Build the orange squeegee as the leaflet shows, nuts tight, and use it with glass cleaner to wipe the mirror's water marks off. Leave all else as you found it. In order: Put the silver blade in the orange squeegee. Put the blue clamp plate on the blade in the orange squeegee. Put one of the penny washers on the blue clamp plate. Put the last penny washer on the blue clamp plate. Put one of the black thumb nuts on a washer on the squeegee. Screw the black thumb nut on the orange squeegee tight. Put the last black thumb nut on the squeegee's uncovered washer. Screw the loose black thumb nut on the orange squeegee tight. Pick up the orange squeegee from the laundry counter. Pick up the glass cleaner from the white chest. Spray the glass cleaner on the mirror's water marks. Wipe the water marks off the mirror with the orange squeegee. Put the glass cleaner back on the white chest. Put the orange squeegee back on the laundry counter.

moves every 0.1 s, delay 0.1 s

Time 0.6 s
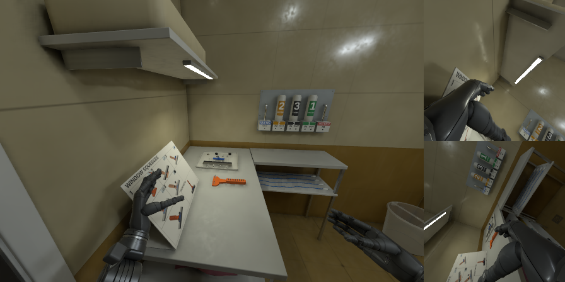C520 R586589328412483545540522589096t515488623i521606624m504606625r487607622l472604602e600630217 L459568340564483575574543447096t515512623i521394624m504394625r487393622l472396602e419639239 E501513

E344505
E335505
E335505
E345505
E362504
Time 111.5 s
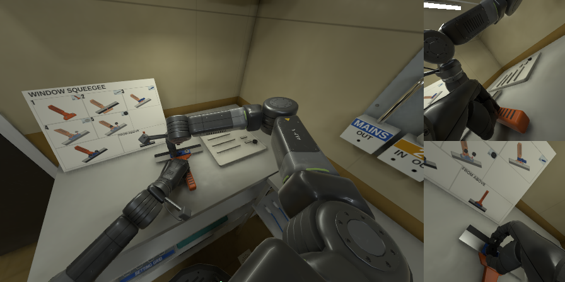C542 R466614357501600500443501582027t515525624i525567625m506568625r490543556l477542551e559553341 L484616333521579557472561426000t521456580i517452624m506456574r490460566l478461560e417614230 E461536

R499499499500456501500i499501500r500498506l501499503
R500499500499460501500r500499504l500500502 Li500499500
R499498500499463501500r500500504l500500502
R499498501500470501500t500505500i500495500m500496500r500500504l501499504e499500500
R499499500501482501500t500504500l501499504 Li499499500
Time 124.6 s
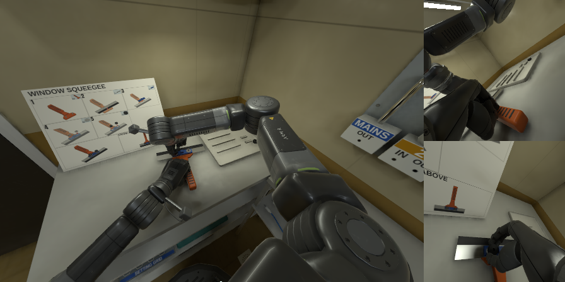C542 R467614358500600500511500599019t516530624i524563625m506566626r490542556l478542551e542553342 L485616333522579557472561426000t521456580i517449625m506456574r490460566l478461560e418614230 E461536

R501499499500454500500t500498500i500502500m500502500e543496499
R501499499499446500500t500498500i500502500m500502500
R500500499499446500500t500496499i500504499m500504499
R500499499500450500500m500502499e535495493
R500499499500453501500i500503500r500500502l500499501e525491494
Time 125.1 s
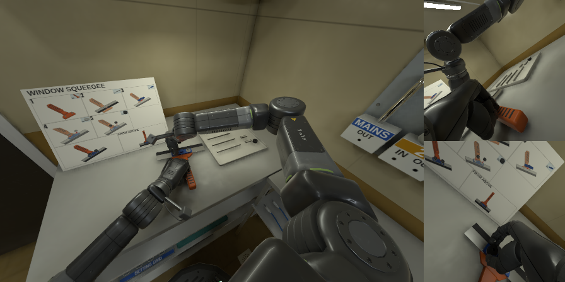C542 R467614358501600500438501578026t516527624i524566625m506570625r490542556l478542551e558552341 L485615333521579557472561426000t521456580i517449625m506456574r490460566l478461560e418614230 E461536

R499498499499458501500t499498500m500499500r500499506l500500503
R500500499499461501500t499499501r500499504l500499503
R499498501500464501500t499499501r500499508l501498507
R500499501500474501500t499503501i500496500m500496500l501498506
R500499501500487501500t500504500
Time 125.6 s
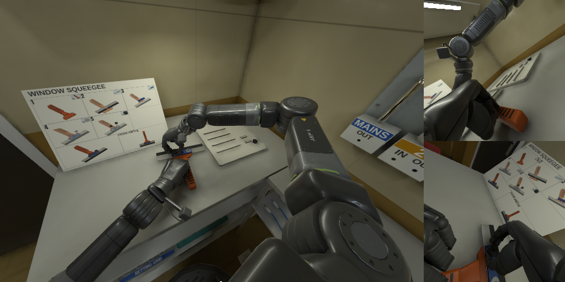C542 R467614358500600500401500517029t515525624i524568625m506569625r490540565l479539558e565551339 L485616333521579557472561426000t521456580i517449625m506456574r490460566l478461560e418614230 E461536

R501499501t500505500i500495500m500496500
R502499501500503500500t500501500i500496500m500496500
R502499501500514500500m500496500
R501500500500526500500t500510497i499496498m500496498r500500499
R500500499500533499500t502523493i498490497m500491496r500500497l500500498e501505500
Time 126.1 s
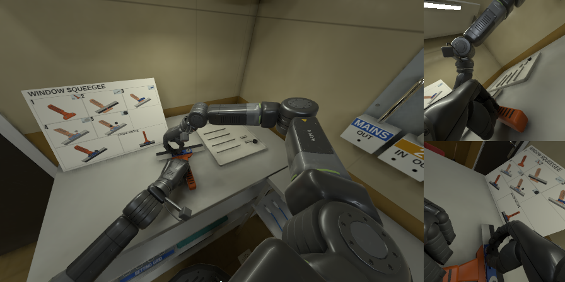C542 R468614358500600499405500532020t515529624i524563625m506564625r490540566l479539559e566550339 L485616333521579557472561426000t521456580i517449625m506456574r490460566l478461560e418614230 E461536

R500499499501538499500t504533486i497484494m500485493l501500497
R499499500501542500500t505535484i497482493m499483492r500500497
R499499500501546501500t505535483i496479492m499481491r500500497l501501497
R499499500500550500500t505537481i496479491m499480490r500500497 Li500503499
R499498501500553500500t505534484i496480493m500482492r500500497l500500498e457501506
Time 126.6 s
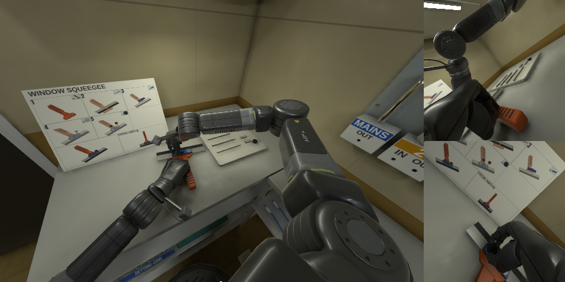C542 R467614358500600500453500588016t515532624i524563625m505563625r490540561l479540555e558554341 L485616333521579557472561426000t521456580i517449625m506456574r490460566l478461560e418614230 E461536

R499498500500554500500t504531486i497482493m500484493r500500497l500500498
R500498500501546500500t502520493i498489496m500490496r500500499
R500499499500528499500t500504499i500498499m500498499r500500501l500500501
R501499499500503499500t500499500i500501500m500501500e496497500
R501499499500474499500i500502500m500501500e522493500
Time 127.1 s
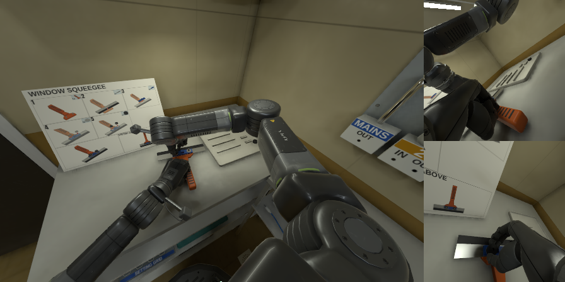C542 R467614358500600500513500599019t514531624i524564625m505564625r490540560l479540554e543555342 L485616333522579557472561426000t521456580i517449625m506456574r490460566l478461560e418614230 E461536

R501499499500454500500t500499500i500502500m500502500
R500499499500446500500t500498500i500502500m500502500
R500499499500446500500t499495500i500504500m501505500r500500502l501500501e543497494 Li501504498
R500499499500449500500t500495500m501504500r500500503l500500502
R500499499500453501500t500497500i500502500m501502500r500501503l500500503e525492494
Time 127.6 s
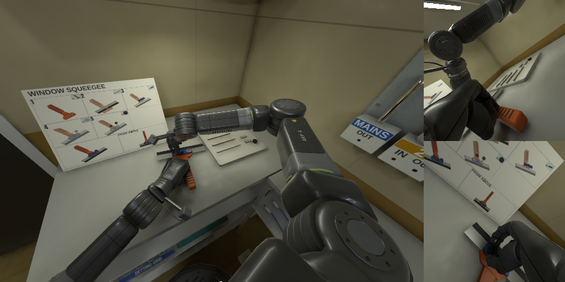C542 R468614358501600500432501573029t515525624i524569625m505569625r490540562l479540556e562552340 L485615333521579557472561426000t521456580i517449625m506456574r490460566l478461560e418614230 E461536

R499499499499457501500r500500502l500500502
R499498500499461501500r500500502l500500502
R500499500500463501500t500502500i500499500m500499500r500500502l500500502
R499498500501474501500t500505500i500495500m500495500
R499499499500487501500
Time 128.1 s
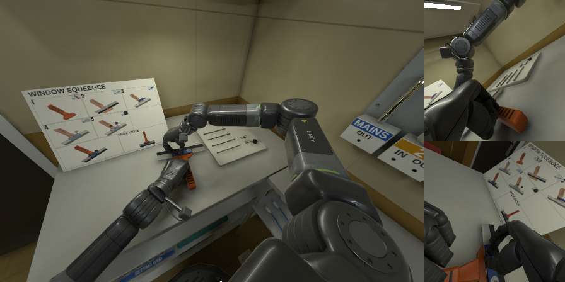C542 R468614358500600500402500519029t515525624i524569625m506569625r490540566l478539559e566551339 L485616333521579557472561426000t521456580i517449625m506456574r490460566l478461560e418614230 E461536

R499499498500498500500t500504500i500495500m500495500
R500500499500504500500t501500500i500498500m500498500 Li500503499
R500499499500514500500t501513496i499495498m500495497r500500499l501500499
R500500499500526500500t503526491i498489496m500489495r500500497l501500497
R500499499500534500500t502523493i498491497m500490496
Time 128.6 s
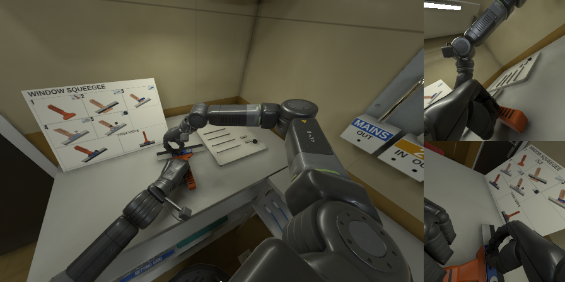C542 R468614358500600500405500532018t515530624i523563625m506565625r490540565l479540558e566551339 L485616333521579557472561426000t521456580i517449625m506456574r490460566l478461560e418614230 E461536

R499498500501539500500t503525491i498489496m500487495r500500497 Li500504498
R499499500500542500500t503528488i498486495m499484493r500500497l500500498
R499499500500546500500t503529487l500500498
R499498500500551500500t503528488r500500497l500500498
R500498500501553500500t503527489r500500497l500501498e457500506
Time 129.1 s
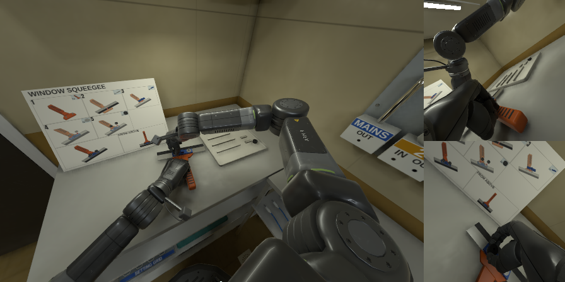C542 R467614358500600499447500585017t515532623i524562624m506565625r490540561l479540555e561552340 L485616333521579557472561426000t521456580i517449625m506456574r490460566l478461560e418614230 E461536

R500498500501554500500t503526489i498487495l500501498
R500498500500545499500t501514495i499493498m500491497r500500499l500500499
R500498499500525499500t500502500i500499500m500499500r500500501l500499501
R501498499500499499500t500499500i500501500m500501500r500500502
R501499499500472500500t500499500i500502500m500501500e526494500
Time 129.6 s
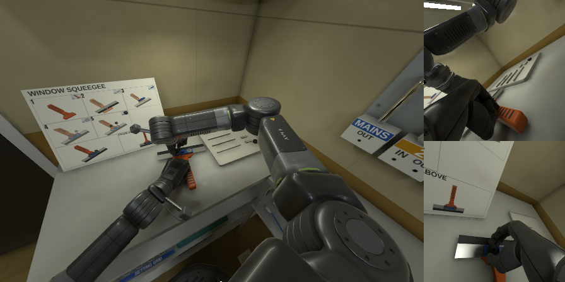C542 R468614358500600500513500599019t515530624i524563625m506566626r491540559l478540554e542554342 L485615333522579557472561426000t521456580i517449625m506456574r490460566l478461560e418614230 E461536

R501499499500453500500t500499499m500502499
R501499499500445500500t500499500i500502500m500503500
R500499499500446500500t500498500i500503500m500504500e543498493
R500500498500451500500t499498500i500502500m500501500e534494493
R500499498500454501500t499497500r500500501l500500501
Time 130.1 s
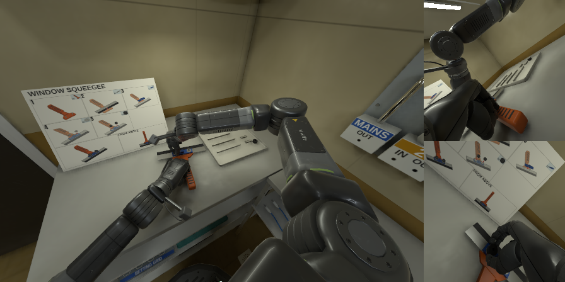C542 R467614358501600500436501577026t516528624i524567625m506570625r491540560l478539554e559552341 L485616333521579557472561426000t521456580i517450625m506456574r490460566l478461560e417614230 E461536

R500500499499458501500i500501500r500500502l500500502e516495496
R499498500500460501500l501500504
R499498500500464501500t500501500i500499500m501499500r499500505l501500504
R499498500500475501500t500504500i500497500m501496500
hold
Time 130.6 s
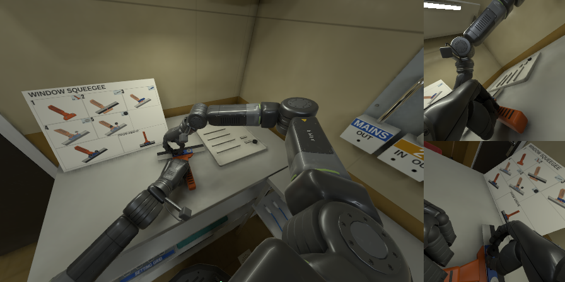C542 R467614358500600500402500519027t515526624i524567625m506569625r490540564l479539559e566551339 L485616333521579557472561426000t521456580i517450625m506456574r490460566l478461560e418614230 E461536

Ri500497500m500496500
R499499499500504500500t500498500i500497500m500496500
R499500499500516500500t500499500i500499500m500499500
R500500499500528499500t501516496i499495499m500494498r500500499l500500499e502502500 Li500503499
R500500499500535500500t504532488i498488495m499487493r500500497l500500497
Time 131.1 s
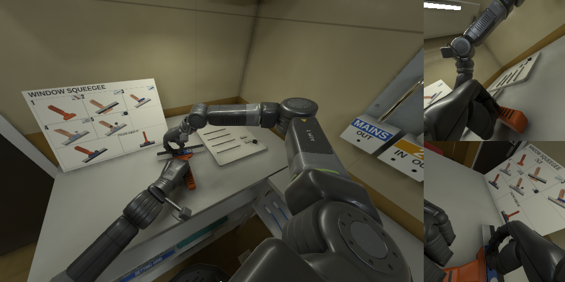C542 R467614358500600500404500528023t515526624i524563625m506564625r490540566l479539559e566551339 L485616333521579557472561426000t521456580i517450625m506456574r490460566l478461560e418614230 E461536

R500499499501539500500t505540481i497483493m499481490e494508502
R499498500501543500500t505540479i497482492m499478489r500500497
R499498500500547500500t503532485i497486495m499480491r500500497l501501498
R499498500500550500500t502526489i498489496m497483493l501501498 Li500505498
R500498499500553500500t503524490i498491497m495484493r500500497l501501498e458501506
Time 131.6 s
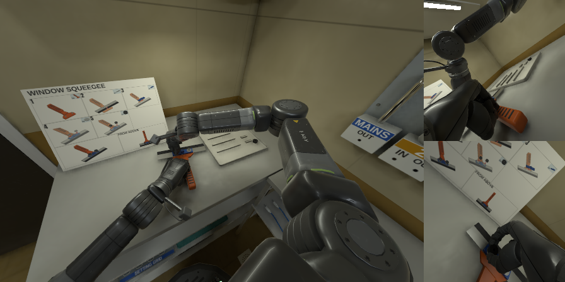C542 R468614358500600499448501586016t515532623i523561624m510565625r490540562l479540556e561553340 L485615333521579557472561426000t521456580i517449625m506456574r490460566l478461560e418614230 E461536

R500498499501554500500t502521492i499492497m497485493r500501497l500500498
R500498499501543499500l500500498
R501498498500522499500t501522491i498491496r500501497l500500498
Rt501524490i498489496m499483492l500501498
Rt501527489i498487496m500482492r500501498
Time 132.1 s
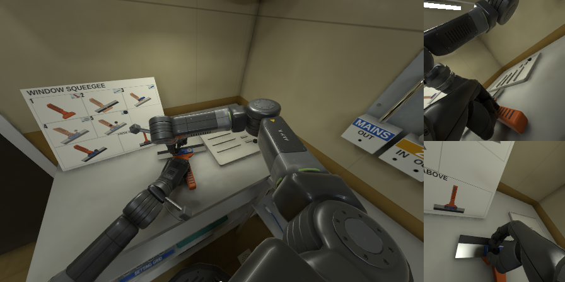C542 R468614358500600500513500599016t517533623i523562624m506565625r490541558l478541553e543555342 L485615333522579557472561426000t521456580i517450625m506456574r490460566l478461560e418614230 E461536

Rt502531485i498485494m500480490r500501499l500501499 Li500503499
Rt502532485i498485494m500479490r500502499
R500498498500501500500t500517494i499492497m499489496r500501500
Rt499500500i500501500m499500500r500499500
R500498499499489500500t500499500i499502500m499501500e510495500
R500499499499468500500t500498500i499502500m499501500
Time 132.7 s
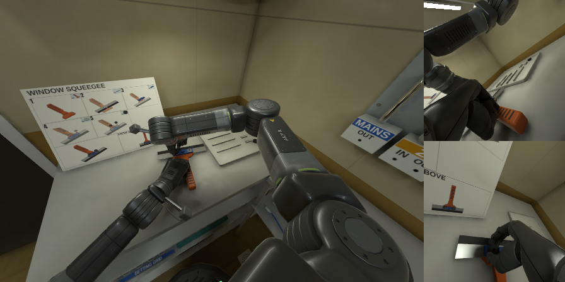C542 R468614358500600501513499599018t517532623i524563624m506567626r490541556l478542551e543554342 L485615333522579557472561426000t521456580i517450625m506456574r490460566l478461560e418614230 E461536

R501499499499452500500t500498500i499502500m500501500
R501500499499446500500t499498500i500502500m500502500e547496495
R500499500500446500500t499498500i500502500m500503500
R500499499500451501500m500501500e533493493
R500500499500454501500
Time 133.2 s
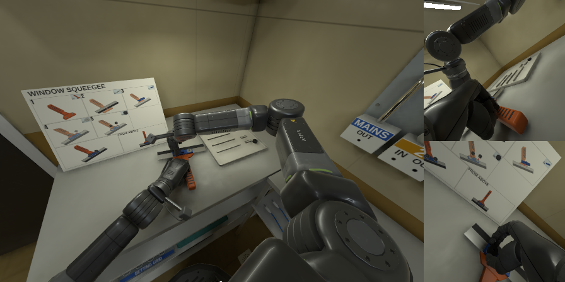C542 R467614358501600500435501576025t517528624i523566624m505569626r490541556l478542551e563552340 L485615333521579557472561426000t521456580i517450625m506456574r490460566l478461560e418614230 E461536

R500499500500458501500t499498500r500500502l500499501
R500499500500461500500i500501500r500499504l501498503
R499498501500465501500t498500501i500500501m501497500r500499509l501498508
R499498501500477501500t499502501i500498501m501495500
R501500501t499503501m501494500
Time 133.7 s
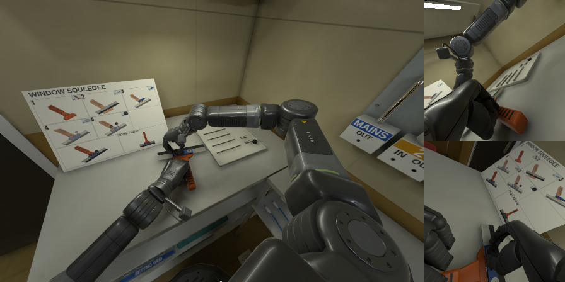C542 R467614359500600500402500518026t516526624i523567625m506567626r490540563l479539557e566553339 L485616333521579557472561426000t521456580i517450625m506456574r490460566l478461560e418614230 E461536

R502499500500499500500t499499500i500495500m500495500
R503499501500505500500t500506498i500498499m500498498
R502500501500517500500t501519494i499492497m499492496r500501498l500500498
R501500500500528500500t503532488i498486495m499485493r500500497
R500499499500535500500t505539481i497480492m499479490l501500497
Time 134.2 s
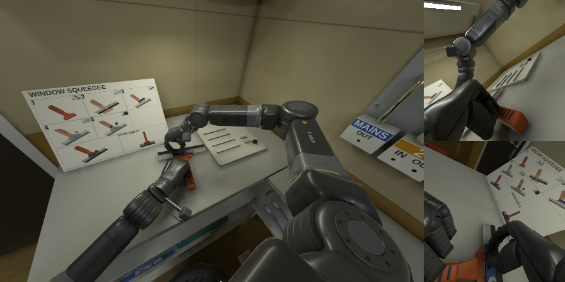C542 R468614359500600500403500524020t515530624i524564625m507565625r490540565l479540559e567553339 L485616333522579557472561426000t521456580i517450625m506456574r490460566l478461560e418614230 E461536

R500499500500540500500t505539480i497479492r500500497
R499499500500544500500t506540479i497478491m498477489r500500497l501501498
R499499500500547500500t505538481i496479492m496478490r500500497l500500498e474501506
R500498500500551500500t506534484i496483493m496481491r500500497l500500498
R500498500501553500500t507529488i496487495m498484493l500500498e458500507
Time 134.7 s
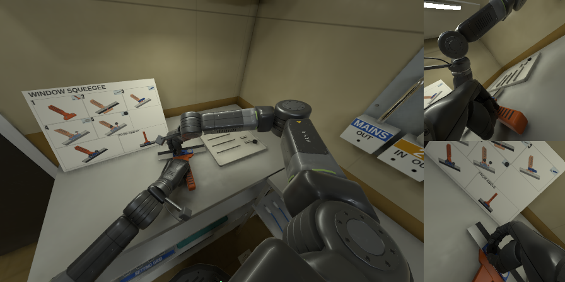C542 R468615359500600499442500582016t513532624i525562625m507564625r490540561l479540555e561553341 L485616333521579557472561426000t521456580i517449625m506456574r490460566l478461560e418614230 E461536

R499499500500553499500t505523491i498489496m503489495r500500498
R499498499500541499500t502511497i498494499m500494498r500500499
R499498499500522499500t498500500i499500500m499500500r500500501l500500501
R500499499500494500500t499500500i500501500m499500500
R501499499500467500500t499499499m499501499e531494499 Li501504498
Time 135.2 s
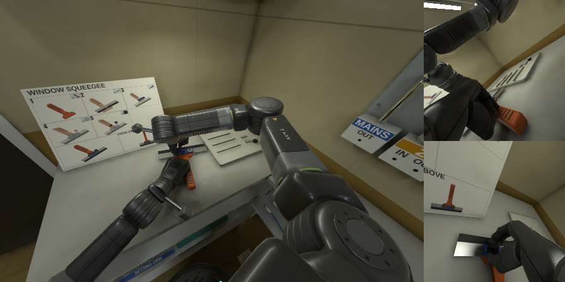C542 R469614359500600500513500599018t514530624i524564625m504563625r491540559l479540553e544554342 L485615333522579557472561426000t521456580i517449625m506456574r490460566l478461560e418614230 E461536

R501499499500450500500t500499499i500502499m499502499
R500499499500445500500t499498500i500503500m499503500
R500499499500447500500t500495500i500505500m500505500r500500502l500500502e539497493
R500499498500452500500m502504501l500499504e529492493
R500499499499455500500t501497500i500501500
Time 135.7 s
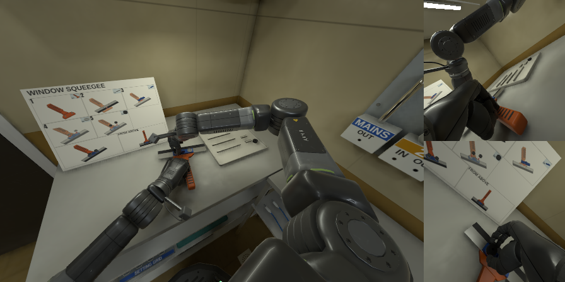C542 R469614359501600500440500580026t514527624i524568625m503567625r491540560l479540555e562552340 L485615333521579557472561426000t521456580i517450625m506456574r490460566l478461560e418614230 E461536

R499499499499459501500m502501500r500500502 L498508499i500503499
R500500500499461501500t501500501l500500502
R499498500500466501500t501503501i500498500m501496500r499500504
R499498500500478501500t500504500i500496500
Rt500505500i500496500m501495500e500499500
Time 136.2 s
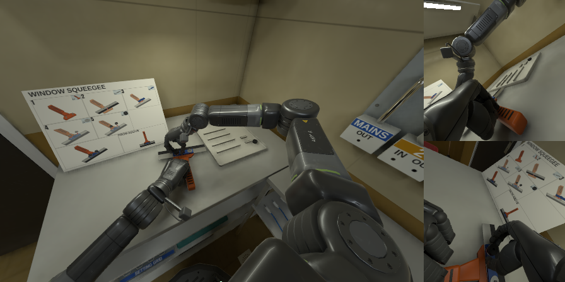C542 R469614359500600500402500517028t515525625i524568625m506568625r490540565l478539559e567552339 L485616333521579557472561426000t521456580i517449625m506456574r490460566l478461560e418614230 E461536

R500500499500499500500t500505500i500496500m500495500l501500500
R500499500501506500500t500504500i500496500m500499500
R500500499500518500500t501507498i499497499m500496498
R500500499500530500500t502522492i498491497m500489495r500501498l500500498e504504499
R500499499500536500500t504528488i498488495m499485493r500500497 Li500504498
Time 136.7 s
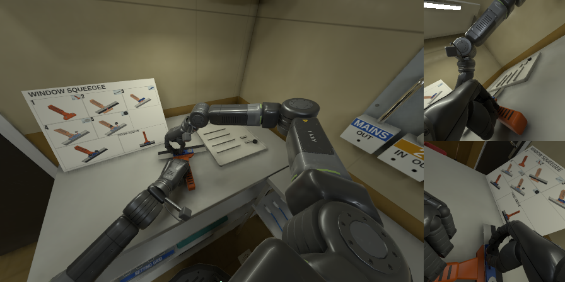C542 R469614359500600500403500524020t515529625i524563625m506565626r490540566l479539560e567551339 L485616333521579557472561426000t521456580i517449625m506456574r490460566l478461560e418614230 E461536

R499499500501540500500t504528489i498487496m499484493l501500497
R499498500501543500500t504529487i498485494m499482492r500500497
R499498500500548500500t503525489i498487495m500485493r500500497l501501497
R499498500500552500500t503528488i497485495m500484493 Li500503499
R499498499500553500500t502524491i497488496m500486494r500500497l500500498
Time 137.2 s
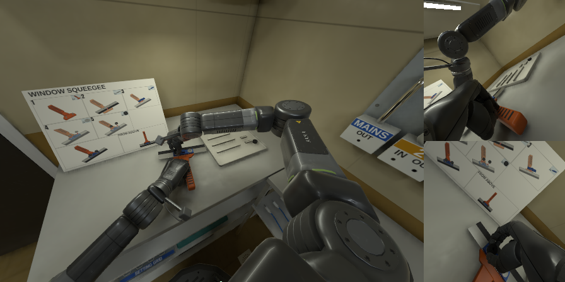C542 R469614359500600500444500583017t516532623i524563625m506564625r490540562l479540556e561553340 L485616333521579557472561426000t521456580i517450625m506456574r490460566l478461560e418614230 E461536

R499498499501553500500t502522492i498490497m499488495l500500498e452503504
R500498499500539500500t501510497i500495498m499494498r500500499l500500499
R500498499500519499500t500500499i501500500m500500499r500500502l500500501
R501498499500491499500t500499500i500501500m501501500r500500502
R501498499500465499500t500499500i500502500m501502500
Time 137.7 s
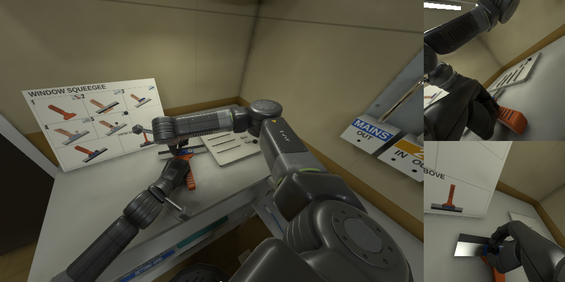C542 R469614359500600500512500599020t515530623i525564625m506565625r490540560l478540554e545555342 L485616333522579557472561426000t521456580i517449625m506456574r490460566l478461560e418614230 E461536

R501499499500450500500t500498500i500502500m500502500e545495497
R500500499499445500500t500497500i500503500m500503500 Li500504498
R500500499499447500500
R499498499500452501500t500498500l501500501e531493493
R500499499500455501500t500498500r500500502l500500502 Li500503499
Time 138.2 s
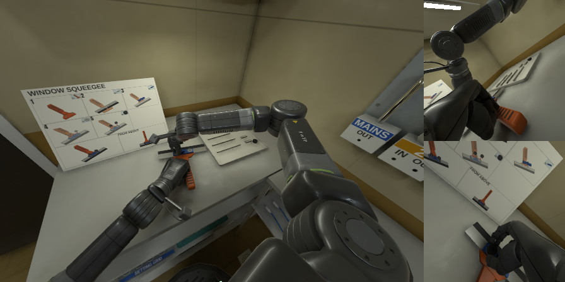C542 R469614359501600499439501579026t515527624i524567625m506569625r490540561l478540555e562554340 L485615333521579557472561426000t521456580i517450625m506456574r490460566l478461560e418614230 E461536

R500499500500459501500
R500500500499462501500t500499501i499501500r500500502l500500502
R499499500500467501500t500502501i499497500m500496500r500501504l501499503
R499499500500479501500t500503501i500496500m500495500
Rt500505500i500496500m500495500
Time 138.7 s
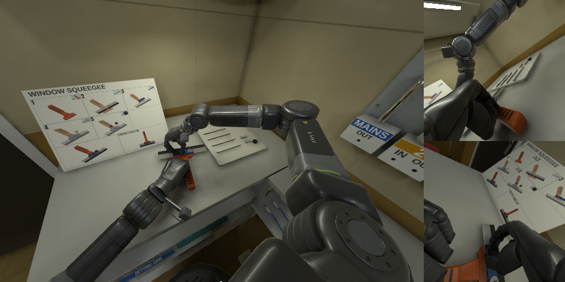C542 R469614359500600500401500517026t515526624i524567625m506567625r490540565l479539559e567553339 L485616333521579557472561426000t521456580i517449625m506456574r490460566l478461560e418614230 E461536

R500499499500500500500t500505500i500496500m500495500e500497500
R500499499500507500500t500511497i499496499m500495498r500500499e500494500
R500499499500519499500t502525491i498490496m499488494r500500497l500500498 Li500504498
R500500499500530499500t504535484i498485494m499483491l501500497e501500500
R499499500501536500500t503526490i499489497m499486494r500500497
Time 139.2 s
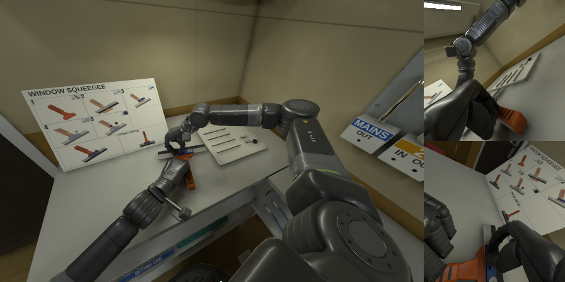C542 R469614359500600499405501531018t515531624i523562624m506565625r490540564l479539558e567552339 L485616333521579557472561426000t521456580i517449625m506456574r490460566l478461560e418614230 E461536

R499499500501540500500t503525490i498489497m499485494r500500497l501501497
R499498500500544500500t502524490r500500497 Li500503499
R499499500500549500500i498490496r500500497l500500498
R500499500500552500500t501522491r500500497l500500498e463499507
R500499500501554500500t501518494i499492497m500487495l500500498
